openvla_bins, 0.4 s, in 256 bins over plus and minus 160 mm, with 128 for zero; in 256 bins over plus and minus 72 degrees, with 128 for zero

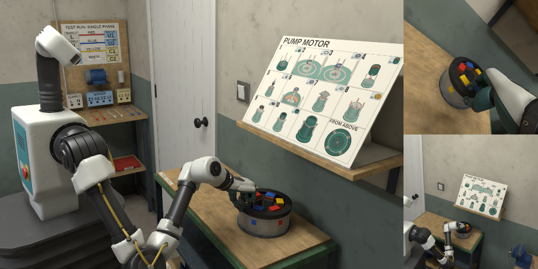R 140 234 1121, 21 89 40, 86 -36 36, 6, tips 17 33 124, 17 63 126, 6 45 63, -10 42 56, -22 42 51. Base. Camera 693, -1 -94 -33

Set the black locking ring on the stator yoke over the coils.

128 131 129 128 128 128 0 128 128 128 128 128 128 128 128 128 128 128 128 128 128 128 128 128 128
